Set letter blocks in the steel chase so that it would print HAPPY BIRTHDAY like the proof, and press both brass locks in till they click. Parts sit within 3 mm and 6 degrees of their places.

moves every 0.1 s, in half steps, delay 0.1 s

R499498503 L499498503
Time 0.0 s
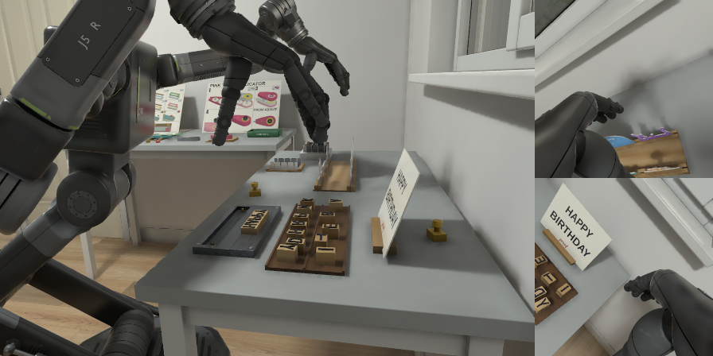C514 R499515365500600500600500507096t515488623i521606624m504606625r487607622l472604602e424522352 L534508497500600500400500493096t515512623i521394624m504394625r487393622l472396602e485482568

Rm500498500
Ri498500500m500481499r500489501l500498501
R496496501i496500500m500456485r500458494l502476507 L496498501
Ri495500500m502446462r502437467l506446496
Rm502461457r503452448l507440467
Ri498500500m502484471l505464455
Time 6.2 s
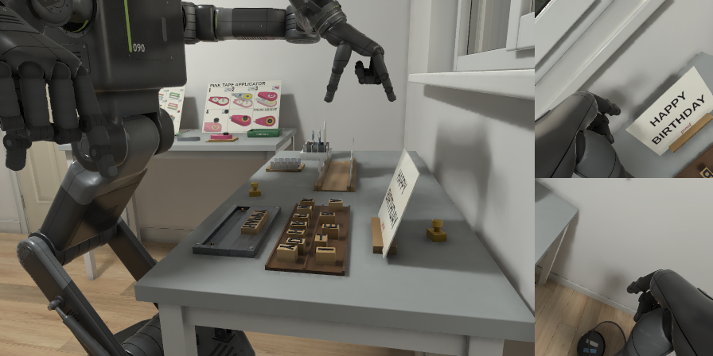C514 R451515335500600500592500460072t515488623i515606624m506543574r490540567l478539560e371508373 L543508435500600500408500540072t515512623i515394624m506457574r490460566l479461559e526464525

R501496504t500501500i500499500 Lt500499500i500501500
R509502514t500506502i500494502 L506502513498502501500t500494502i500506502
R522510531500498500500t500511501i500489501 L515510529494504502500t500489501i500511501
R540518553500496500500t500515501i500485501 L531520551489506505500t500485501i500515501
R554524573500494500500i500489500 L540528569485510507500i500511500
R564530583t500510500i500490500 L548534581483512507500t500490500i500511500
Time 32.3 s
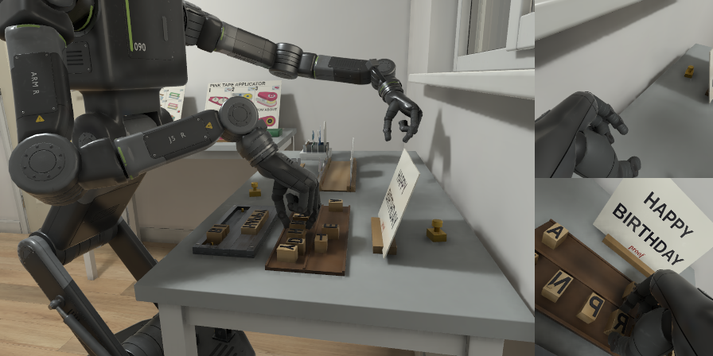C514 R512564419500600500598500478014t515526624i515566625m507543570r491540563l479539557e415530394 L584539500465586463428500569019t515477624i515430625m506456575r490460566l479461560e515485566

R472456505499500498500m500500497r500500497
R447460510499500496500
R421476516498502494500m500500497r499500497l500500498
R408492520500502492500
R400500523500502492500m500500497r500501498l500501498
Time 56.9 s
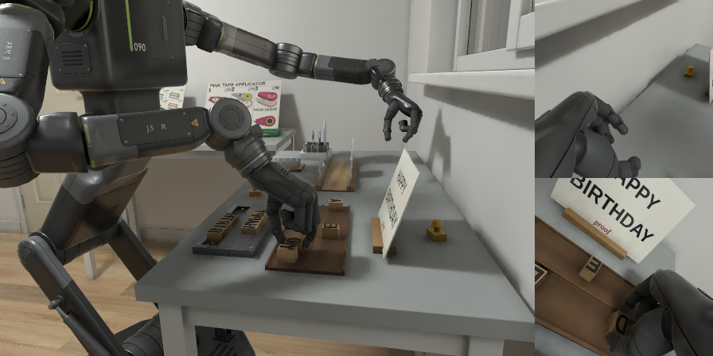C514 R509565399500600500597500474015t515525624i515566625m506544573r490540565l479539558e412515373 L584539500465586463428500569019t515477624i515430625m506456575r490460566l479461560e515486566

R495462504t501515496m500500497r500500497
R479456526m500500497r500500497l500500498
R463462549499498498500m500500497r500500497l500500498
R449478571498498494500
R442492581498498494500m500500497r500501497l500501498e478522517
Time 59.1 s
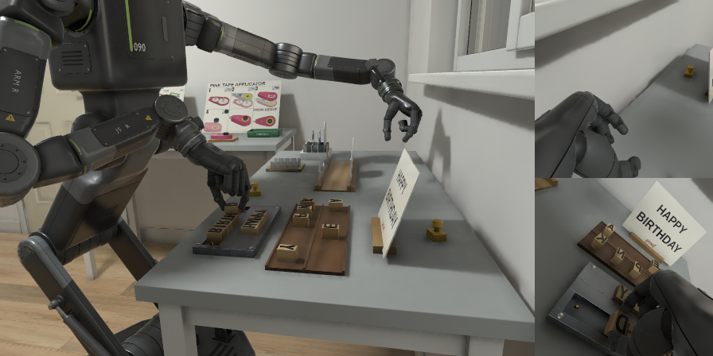C514 R479561440510599497597490477014t515527624i516565625m506545563r490543556l478542551e399528387 L584539500465586463428500569019t515477624i515430625m506456575r490460566l479461560e515486566

hold
R499504496501500497500
R498508494501498497500
R496508493
R497502497501500504500
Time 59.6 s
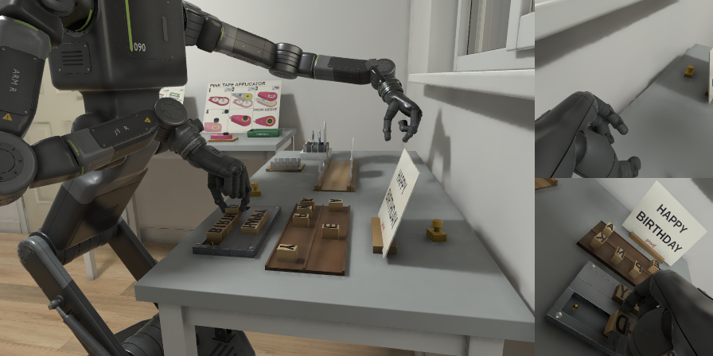C514 R480563440511599498597489477013t515527624i516565625m506545563r490543556l478542551e398527387 L584539500465586463428500569019t515477624i515430625m506456575r490460566l479461560e515486566

R501504496504500511500
R505506494505500517500t501510498i501490497
R503508495502500514500t500503499i500496499
R501506497t500499500i500501500
R499502498t500499500
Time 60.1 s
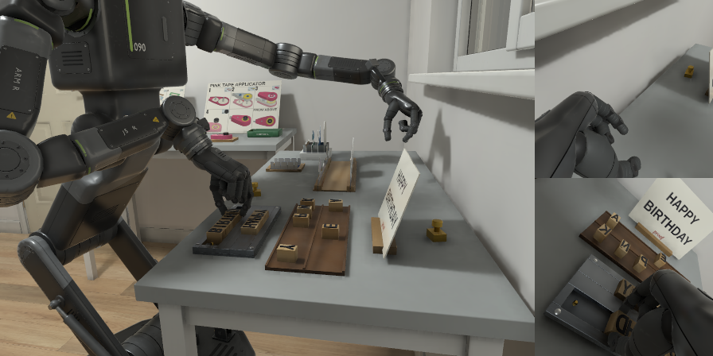C514 R480564439501600500597499477015t515526624i515566625m506545563r490543556l478542551e401527387 L584539500465586463428500569019t515477624i515430625m506456575r490460566l479461560e515486566

Rt500499500i500502500
Rt500499500
hold
R499496498t500499500i500501500
R497480499
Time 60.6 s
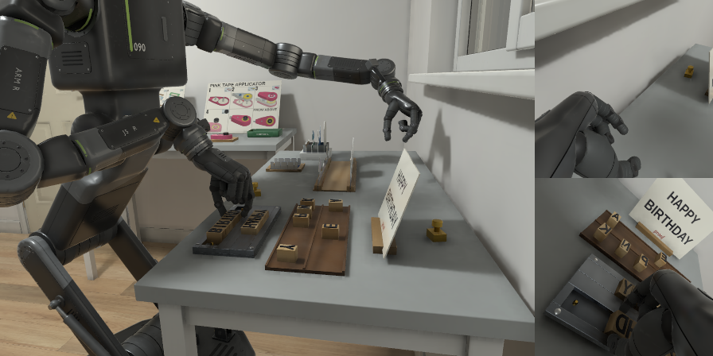C514 R480565439501600500597499477018t515524624i515568625m506545563r490543556l478542551e401527387 L584539500465586463428500569019t515477624i515430625m506456575r490460566l479461560e515486566

R504462501t500498500i500502500e521496493
R531458505503500501500t500498500i500504500m500499504r500500503l500499501
R562466512501498502500m500500506r500499504l500498505
R587480517t500499500m500500506r500498507l500499504
R598494520500498500500t500499500m500500506r500499504l501499506
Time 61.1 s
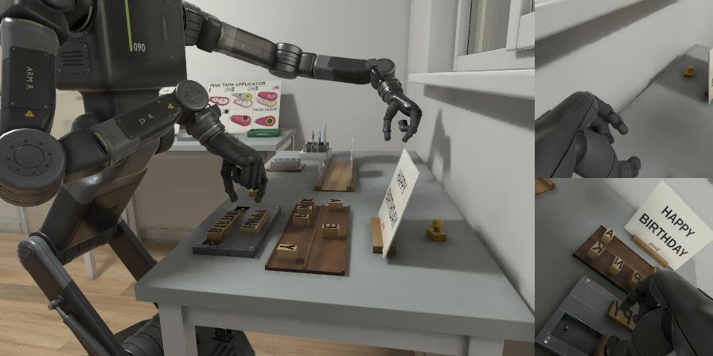C514 R489557440500600500597500478022t515522624i515573625m506544568r490542559l478540554e410527388 L584539500465586463428500569019t515477624i515430625m506456575r490460566l479461560e515486566

R603500520502496499500m500499505r500500503
R603500520r500500502l501499503
R600500519499498498500r500500502e580486536
R600500519499498498500l500500501
R596500520r500499501
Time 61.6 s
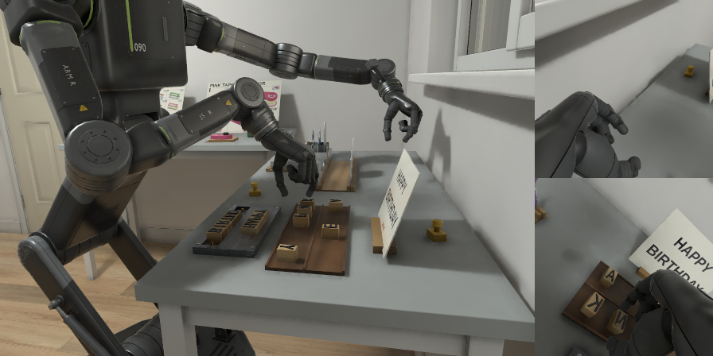C514 R516557446500600500598500480023t515521624i515573625m506543574r490541565l479539559e432527398 L584539500465586463428500569019t515477624i515430625m506456575r490460566l479461560e515486566

R589500518501498497500r500499501
R569498512r500499501
R544498507499498498500
R520498504
hold
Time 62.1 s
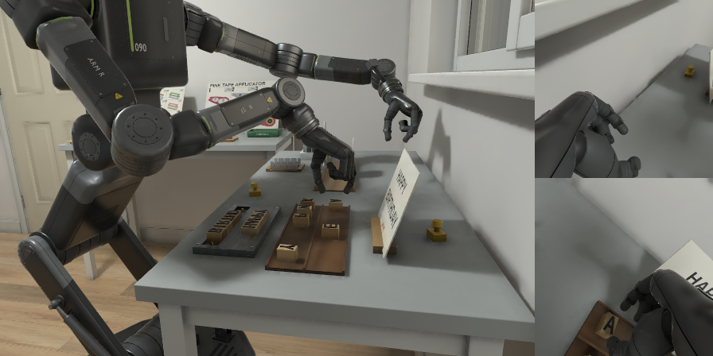C514 R535557450500600500598500482023t515521624i515573625m506543574r490540566l479539559e446522407 L584539500465586463428500569019t515477624i515430625m506456575r490460566l479461560e515486567

hold
R497500499
R497502499
R497514499500502500500
R497526499t500502500i499498500
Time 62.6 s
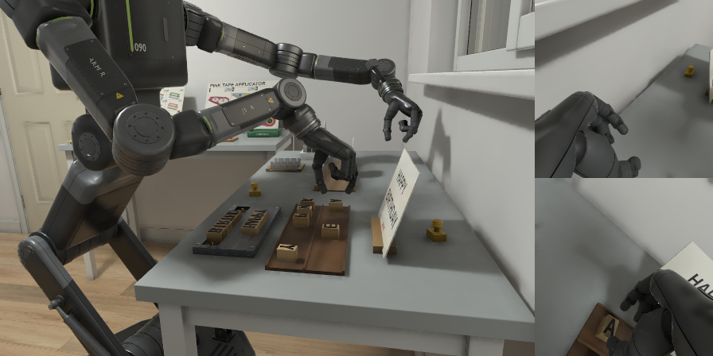C514 R535558450500600500598500482023t515521624i515573625m506543574r490540566l479539559e447522407 L584539500465586463428500569019t515477624i515430625m506456575r490460566l479461560e515486567

R497532499500504500500t500504500i499495500
R498528501i500495500
R498516501t500503501i500495500
Rt500503501i500495500
Rt500504500
